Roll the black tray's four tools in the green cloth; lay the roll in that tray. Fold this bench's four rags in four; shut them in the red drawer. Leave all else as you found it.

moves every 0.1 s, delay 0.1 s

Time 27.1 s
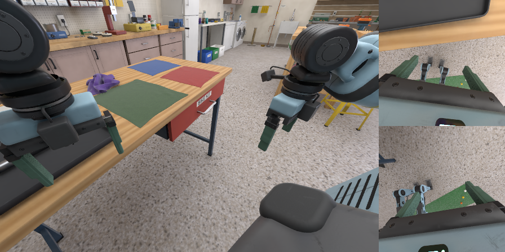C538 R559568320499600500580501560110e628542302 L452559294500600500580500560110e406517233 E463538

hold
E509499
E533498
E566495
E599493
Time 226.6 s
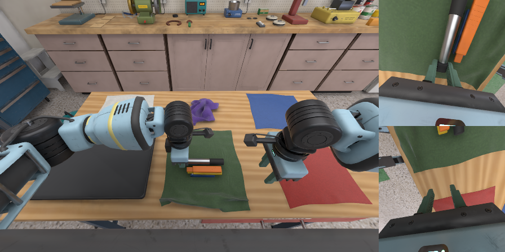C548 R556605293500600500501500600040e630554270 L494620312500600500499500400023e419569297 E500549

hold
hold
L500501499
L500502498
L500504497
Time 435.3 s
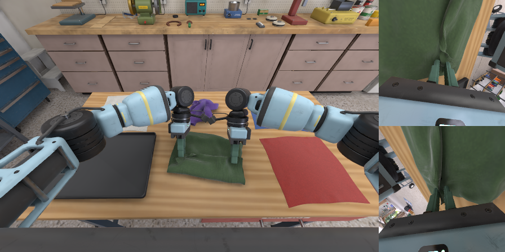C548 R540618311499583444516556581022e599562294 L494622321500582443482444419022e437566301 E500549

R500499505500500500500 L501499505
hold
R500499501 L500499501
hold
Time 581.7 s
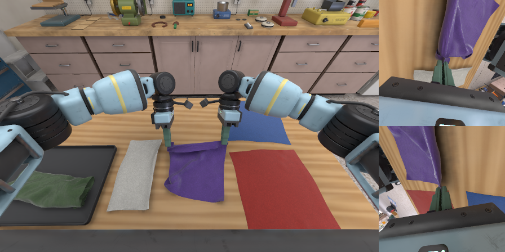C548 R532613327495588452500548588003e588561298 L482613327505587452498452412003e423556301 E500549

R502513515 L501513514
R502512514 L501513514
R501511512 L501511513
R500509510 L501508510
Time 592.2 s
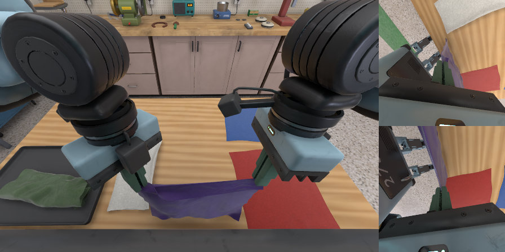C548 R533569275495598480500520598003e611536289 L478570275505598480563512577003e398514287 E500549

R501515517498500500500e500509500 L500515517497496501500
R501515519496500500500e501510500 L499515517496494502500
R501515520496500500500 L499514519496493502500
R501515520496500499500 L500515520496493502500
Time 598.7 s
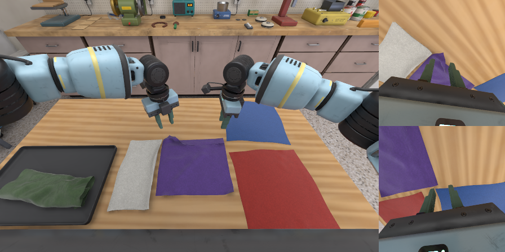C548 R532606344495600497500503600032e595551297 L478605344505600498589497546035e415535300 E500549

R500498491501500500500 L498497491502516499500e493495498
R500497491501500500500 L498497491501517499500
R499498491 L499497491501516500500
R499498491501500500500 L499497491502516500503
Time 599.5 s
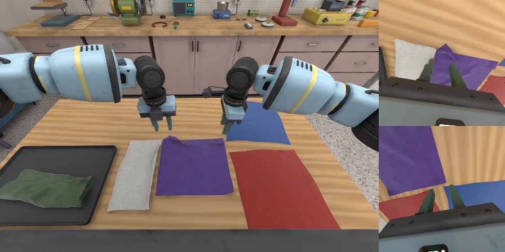C548 R532604336495600500500500600039e600551294 L477602336505600500600495498038e409533298 E500549

R499499492 L500499492501516500500e496497498
R500499492 L500499492501516500500e496497498
R500500492 L500499493501516500500e496498498
R500500492 L500500493501516500500
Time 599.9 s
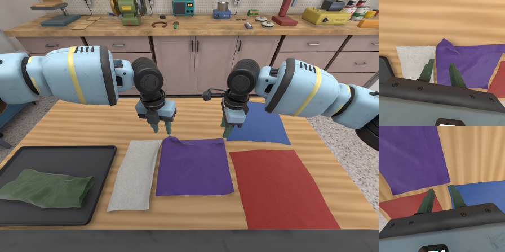C548 R532604332495600500500500600039e602551294 L477602332505600500596495474038e408532297 E500549

R499501493 L500500493501516500500
R499502493 L500502493500516500500
R499502493501500499500 L500502493500517500500
R499502492 L501503493501518500500
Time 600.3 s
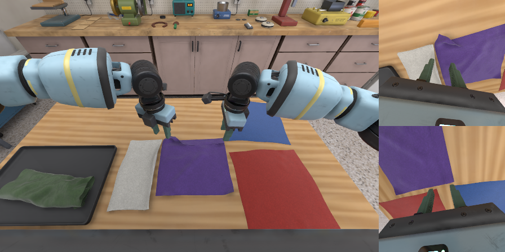C548 R532605329495600500500500600039e603551293 L477602330505600500587496451038e406533297 E500549

R499503492 L501504493501518501500
R499504492 L501505492501518501500e500499500
R499504492 L501505492501519501500
R499504491499500499500e501498500 L501505493501519500500
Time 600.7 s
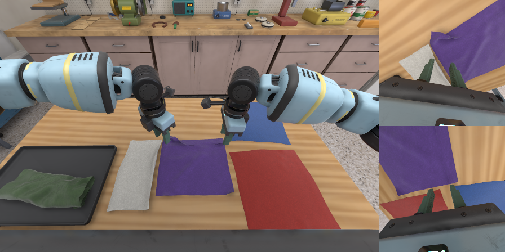C548 R531606325496600501500499600039e604552292 L478604326504600500570498429038e406534296 E500549

R499505492 L502506493500519500500
R498505492500500499500 L502506492500518501500
R499505492 L502506492501518501500
R499505492500500499500 L502507493501518501500
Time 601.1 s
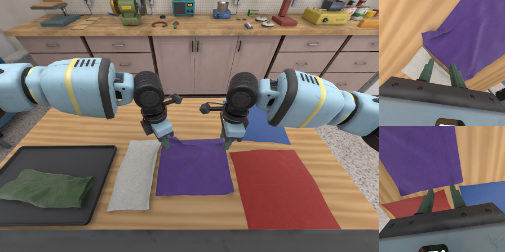C548 R531608322497600500500500600039e604552292 L478607323503600500548499412038e406535297 E500549

R499505493 L501507494500517501500
R498505493500500499500 L501507493500516501500e503500501
R499505494 L501506494500515501500
R499505494500500499500 L502506494500514501500
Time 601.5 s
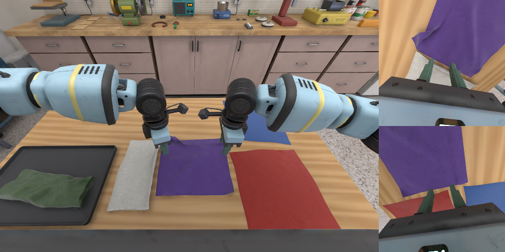C548 R530610319498600500500500600039e604553292 L479610320501600500525500403038e407536297 E500549

R500505494 L501507495500513500500
R499504495 L501505496500512500500
R499504496500500499500 L501504496500510501500
R499503496 L501504496500509501500
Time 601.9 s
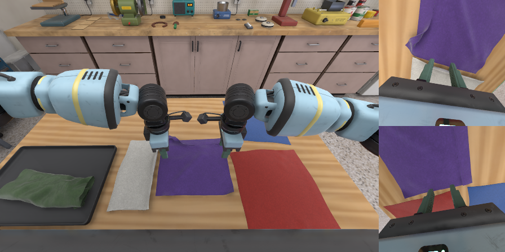C548 R530612316500600500500500600039e604554292 L480612318500600500506500400038e408538298 E500549

R500503497 L501504497500507500500
R500502498 L501503498500505500500
hold
L500500500500501500500
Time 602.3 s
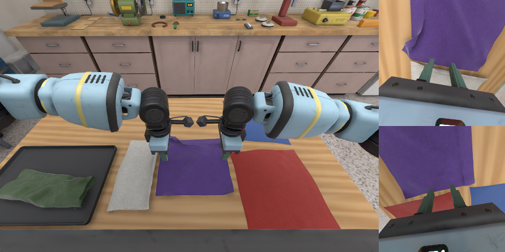C548 R530613316500600500500500600039e604555292 L480613317500600500500500400038e408538298 E500549

hold
hold
R499504500 L500503500
R499507499 L500507499
R499511499 L499511499
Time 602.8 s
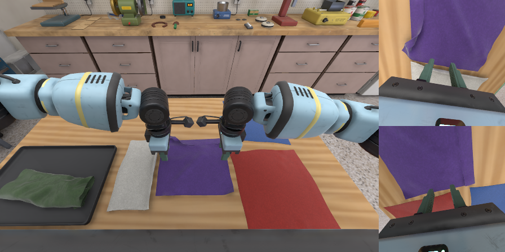C548 R530614316500600500500500600039e603556292 L480614317500600500499500400038e408539298 E500549

R499513499 L499512499501500500500
R500514499 L499513500
R500513499 L499513499e502504501
R499511499 L500511500
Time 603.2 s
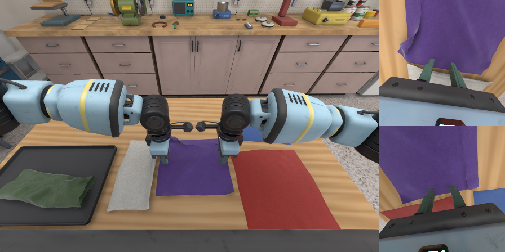C548 R529619315500600500500500600039e603559292 L479619317500600500499500400038e408542298 E500549

R499507500 L500507500
R499503500 L500504500
R500502500
L500500500
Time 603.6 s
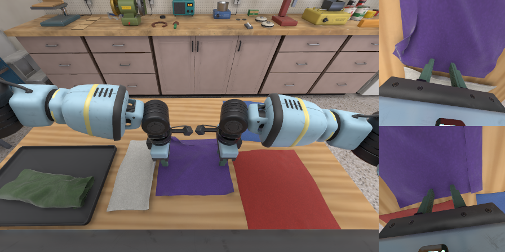C548 R529622315500600500500500600039e603560292 L479622317500600500499500400038e409543298 E500549

hold
hold
R500501500 L500501500
R500502500 L500503500
R500503500 L500503500
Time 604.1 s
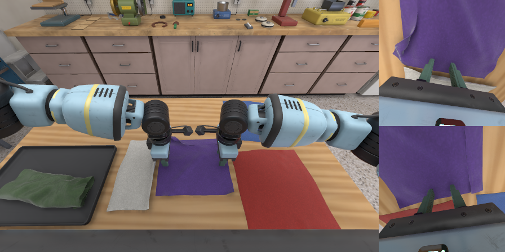C548 R529622315500600500500500600039e603560292 L479622317500600500499500400038e409543298 E500549

R500503500 L500503500
R500504500 L500503500
R500504500500500499495 L500504499500500500493
R500504500
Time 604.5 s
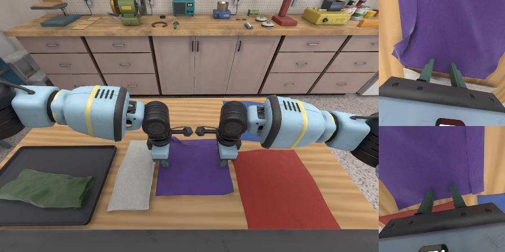C548 R529624315500600500500500600039e602561292 L479623317500600501499501400033e409543298 E500549

R500504500500500500492 L500503500
hold
R500504500500500500496 L500503500500500500496
R500503500
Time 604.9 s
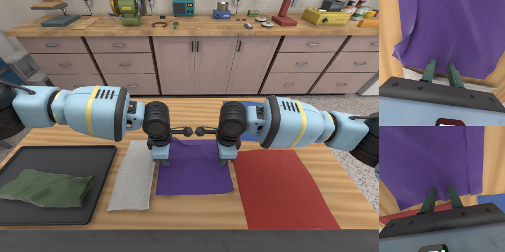C548 R529624315500600500500500600028e602561292 L479623317500600501499501400028e409543299 E500549

R500503501500500500493 L500503500500500500494
hold
R501503500500500500495 L499503501500500500494
hold
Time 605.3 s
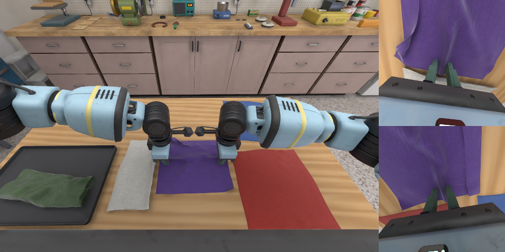C548 R529624315500600500500500600017e602561292 L480623317500600501499501400017e409543299 E500549

R500503500500500500494 L499503500500500500495
hold
R500503500500500500494 L500503500500500500494
R501503500500500500494 L500503500499500500494
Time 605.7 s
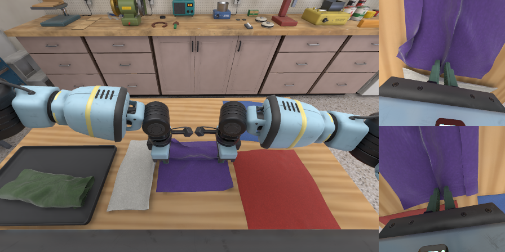C548 R529624315500600500500500600005e602561292 L479623317500600501499501400005e409543298 E500549

R501503500
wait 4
R500504500
hold
hold
R501503500
hold
hold
hold
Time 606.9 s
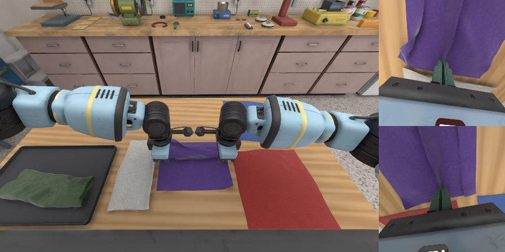C548 R529624315500600500500500600003e603561292 L479623317500600500499500400003e409544299 E500549

hold
R500504500
hold
hold
R501503500 L500504501
hold
L500503500
hold
R500504500
hold
hold
R501503500
hold
hold
hold
R500504500
hold
hold
R501503500
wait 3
R500504500
hold
hold
R501503500
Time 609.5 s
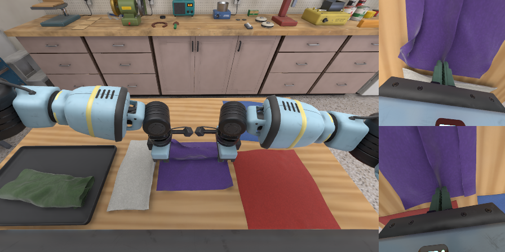C548 R529624315500600500500500600003e602561292 L479623317500600500499500400003e409544299 E500549

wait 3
R500504500
hold
hold
R501503500
L500504501
hold
L499503500
R500504500
hold
hold
R501503500
hold
L500504500
hold
hold
R501496500500501499500 L500497500
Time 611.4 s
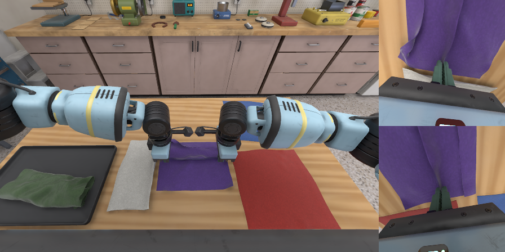C548 R529624315500600500500500600003e603561292 L480623317500600500499500400003e409544299 E500549

R501489500500502499500 L500490500500501500500
R499479501500502500500 L501480501500502499500
R499473500499502500500 L501474500500502499500
R500469500 L500470500
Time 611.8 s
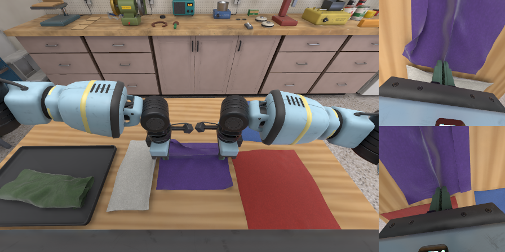C548 R529616315501600500503500600003e603557292 L480616317501600500497500400003e408540298 E500549

R500468500 L499469500e497481497
R499463500 L499464500e496478496
R498459500500499500500 L499460499500499500500e498478496
R498461500 L498461497
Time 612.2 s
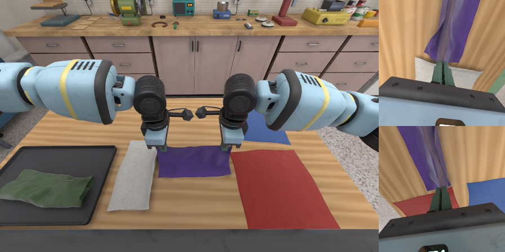C548 R529600315501600500503500600003e603550293 L479600317501600500498500400003e406531296 E500549

R498466500500498500500 L498466497500498501500
R497477500500497501500 L498477496499497501500
R496487501500496500500 L498487495499496500500
R495493504499494500500 L497493493500494500500
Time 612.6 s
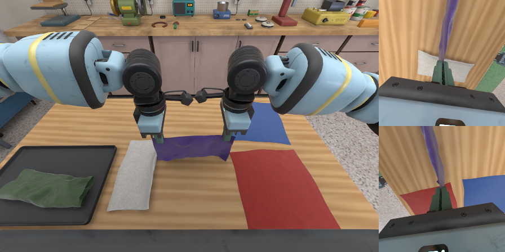C548 R527589316501600500497500600003e601544294 L478589314500600500503500400003e404526294 E500549

R492494506499492500500e492493504 L496495490500491500500
R490495507500489500500 L496496487500489500500
R489495509500486500500 L496495485500486500500
R488496510500484500500 L495495483500484500500e493491494
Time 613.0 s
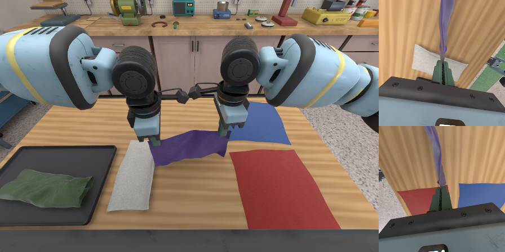C548 R523587319501600499479501598003e597542296 L477587309500600500521500402003e402524293 E500549

R486497511500483500500 L495497482499483500500e493491494
R485497511501482500500 L496497481499482500500
R484498512500481500500 L496498481500481500500
R484497511500481500500 L496497482500481500500
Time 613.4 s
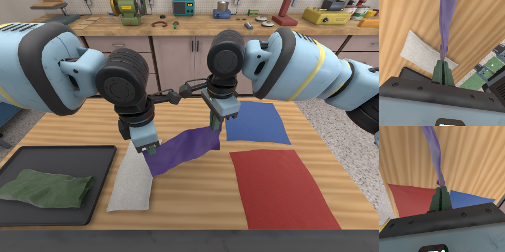C548 R517585323501600500457500590003e590541299 L475585301500600500544500410003e399520290 E500549

R484499510500481500500 L496499482499481500500
R484499509500482501500 L497499484500482500500
R483499508500483501500 L498499486500483500500
R483500505500484500500 L499499488499484500500
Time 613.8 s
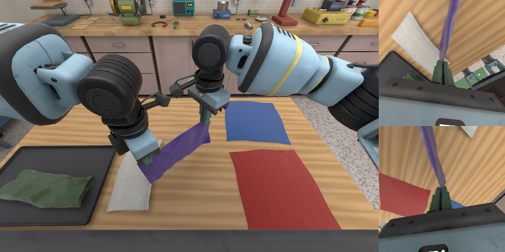C548 R510584327500600500434500575003e582541301 L474585294500600501566500425003e397519288 E500549

R483501504500484500500 L500500489499484500500e502493498
R483501504500484500500 L501501490500484500500
R481501503501484500500 L502501491500484500500
R479502502501484500500 L502502491500484500500
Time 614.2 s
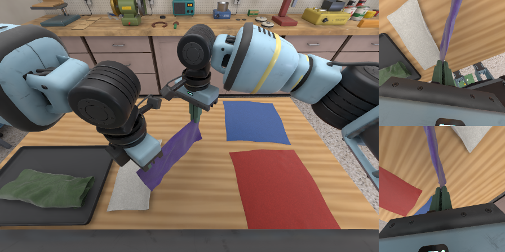C548 R503585329501600500418500557003e574541303 L474585290500600500582500443003e398517288 E500549

R478501503500484500500 L502501491500484500500
R477501503500483500500 L502502491500483500500
R477502503500483500500 L503502492499483500500
R477502502500484500500e478497500 L503502492499484500500
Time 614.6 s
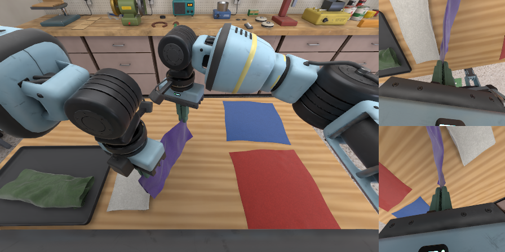C548 R493586330501600501406501535003e564541303 L475586287500600500594500465003e400515289 E500549

R478502502500485500500e479497499 L503502493500485500500e506493501
R480502502500485501500e480499499 L504502494500485500500
R481502502500487501500 L504501495500486500500
R483503501500489500500 L503502495500489500500
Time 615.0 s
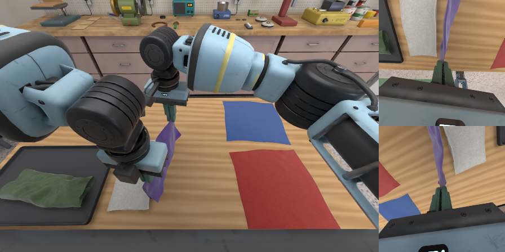C548 R483587331500600500401500512003e555541303 L477587283500600500599500489003e402513289 E500549

R485502501500490500500 L503502496500490500500
R488502501500492500500 L502502496500492500500
R491502500500494500500 L502501498500494500500
L501500499
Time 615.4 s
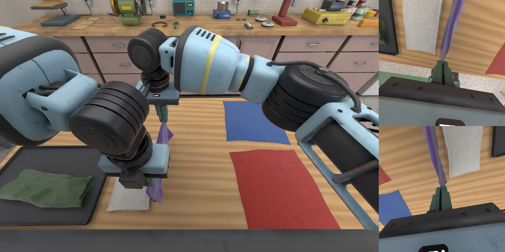C548 R478588331500600500400500501003e549541302 L478588282500600500600500499003e404513289 E500549

R499500500
hold
hold
hold
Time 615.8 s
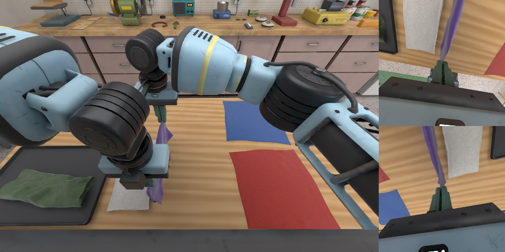C548 R478588331500600501400500501003e549541302 L478587282500600500600500500003e404513289 E500549

hold
hold
hold
hold
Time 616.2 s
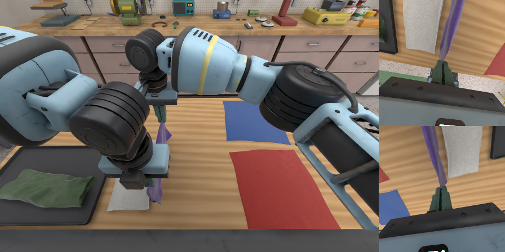C548 R478588331500600501400500501003e549541302 L478587282500600500600500500003e404513289 E500549

hold
hold
hold
hold
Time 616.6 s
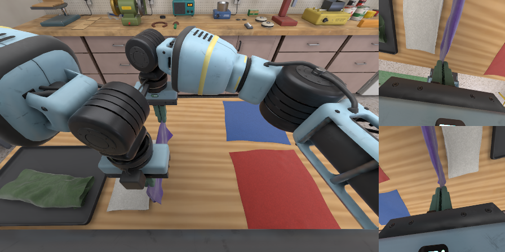C548 R478587331500600501400500501003e549541302 L478587282500600500600500500003e404513289 E500549

hold
hold
hold
hold
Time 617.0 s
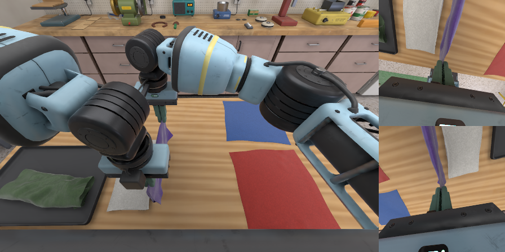C548 R478588331500600501400500501003e549541302 L478587282500600500600500500003e404513289 E500549

hold
R507500500 L507500500
R515500500 L515500500
R523500501 L523500500
R528499500 L529500500
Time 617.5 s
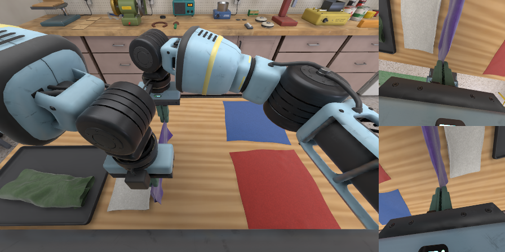C548 R482588331500600501400500501003e555541303 L482587282500600500600500500003e410512292 E500549

R532499500 L533500499
R535500500e536499501 L535500499e537495510
R536500500 L536500500e537497507
R535500500 L535500500e537499505
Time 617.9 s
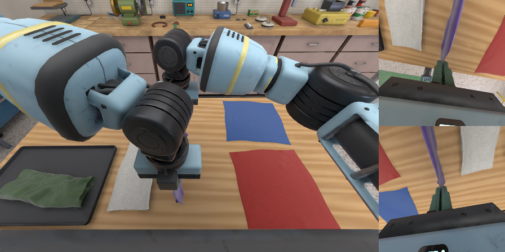C548 R496587331500600501400500501003e570541303 L496587282500600500600500500003e425511296 E500549

R535500499499499500500 L535501499
R535501499 L535501500
R536504499 L536503500
R537506500500500500500 L537506499
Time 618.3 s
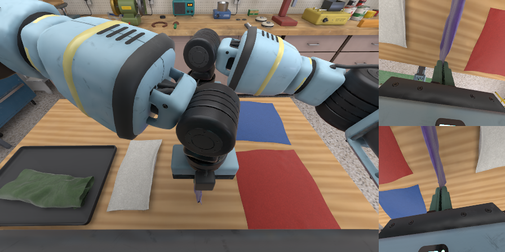C548 R513588331500600500400500500003e584543301 L513588282500600500600500500003e441512297 E500549

R535508500 L535508499
R528509499 L528509500e526506499
R515510499500500499500e512502496 L514510500500500498500e513505500
R502511500500500497500 L502511500500500497500e499505503
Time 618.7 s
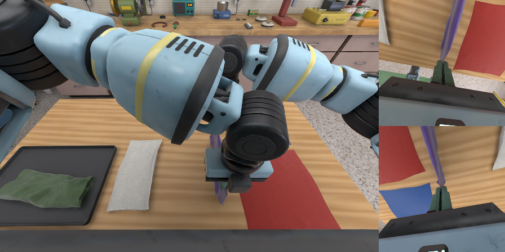C548 R525591330500600500400500500003e594545297 L525591281500600500600500500003e452515297 E500549

R493512501500500494500 L493513500500500495500e487505505
R488515500500500492500 L488514500500500493500
R485514500500500493500 L485513500500500493500
R483510500500500495500 L484511499499500494500
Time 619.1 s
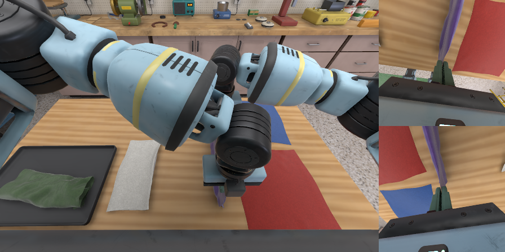C548 R522597330509600500400509500003e587546300 L522597281508600500600492500003e445518299 E500549

R482511500500500495500 L482511499499500494500
R481512500500500495500 L480511500500500495500
R480512500500500495500 L480512500500500495500
R481513500500500495500 L481513500500500495500
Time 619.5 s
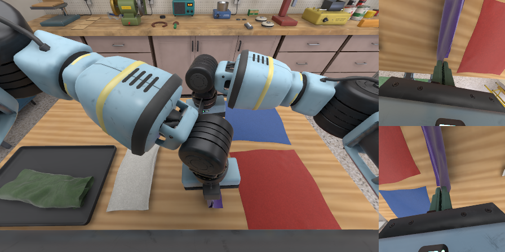C548 R514602331516599500401516500003e576548302 L514602281516599500599484500003e434521300 E500549

R481514500500500494500 L482514500500500494500e476508499
R482514500500500494500 L482515500500500494500
R481515499500500494500 L481515500500500494500
R481516499500500494500 L481515500500500494500
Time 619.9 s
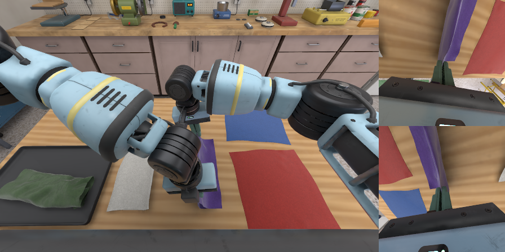C548 R506608331524597500403524500003e563550303 L506608282525597500597475500003e422526300 E500549

R481515500501500493500 L481514500500500493500
R481515500501500492500 L481514499500500492500
R481514500500500493500 L481514499499500493500
R482513500500500494500 L482514499500500494500
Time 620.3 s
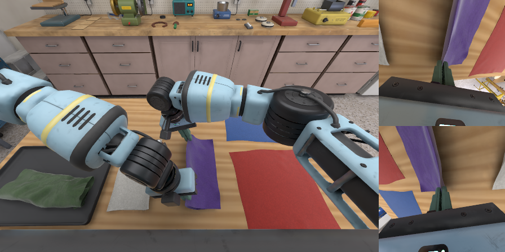C548 R497615331536593500407536500003e548554301 L496615282536593499593464500003e408534297 E500549

R485511500 L485512500
R487510499500500499500 L488510500500500499500e487503495
R490508500 L491507501e492501496
R493506500 L493505500e493502497
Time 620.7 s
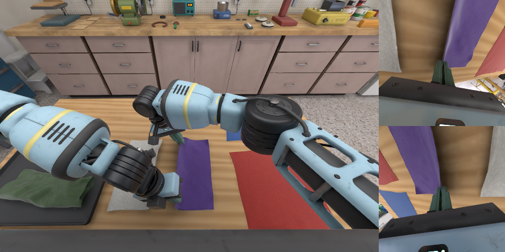C548 R491619331539592500408539501003e539556298 L491619282539592500592461499003e401537294 E500549

R496503500 L496503500
hold
hold
L500500500
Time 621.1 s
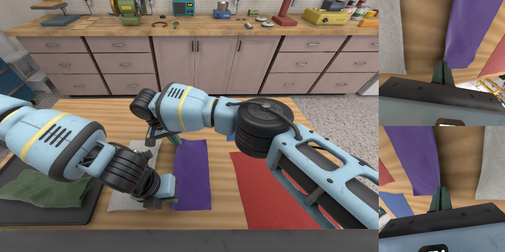C548 R490620331539592500408539501003e537557298 L490621282539592500592461500003e400537294 E500549

hold
R499500500500500500506 L499500500500500500506
R498500501 L498500500
R497500501500500501510 L496500500500500501514
